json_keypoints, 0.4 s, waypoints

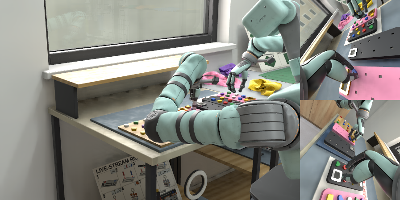R 516 -314 86, 1 2 -100, 49 87 2, 15, tips 12 25 104, 18 53 105, 3 53 106. L 570 -102 55, 1 -2 -100, -60 80 -3, 5, tips 13 -27 105, 13 -51 106, 6 -38 54. Base. Camera -217 1031 479, 64 -72 -28, -75 -66 0
{"right": {"points": [514.8, -315.8, 205.6, 507.3, -329.3, 85.3, 524.8, -298.5, 86.0], "thumb": [12.4, 25.3, 104.4], "index": [17.6, 53.5, 105.5], "middle": [3.3, 53.1, 105.5]}, "left": {"points": [568.1, -99.6, 174.6, 562.0, -92.3, 54.3, 577.1, -112.3, 55.0], "thumb": [13.2, -26.6, 104.7], "index": [13.2, -51.2, 105.8], "middle": [5.7, -37.6, 53.8]}, "base": [0.0, 0.0, 0.000]}

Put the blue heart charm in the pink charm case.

{"right": {"points": [515.8, -316.1, 205.2, 508.1, -329.8, 84.9, 525.8, -298.6, 85.6], "thumb": [12.3, 25.3, 104.3], "index": [17.6, 52.9, 105.3], "middle": [3.4, 53.0, 105.2]}, "left": {"points": [569.3, -99.7, 175.8, 562.3, -91.2, 55.5, 579.1, -113.3, 56.1], "thumb": [13.4, -24.3, 104.7], "index": [13.4, -53.7, 106.1], "middle": [5.7, -37.0, 54.3]}, "base": [0.1, -0.1, 0.000]}
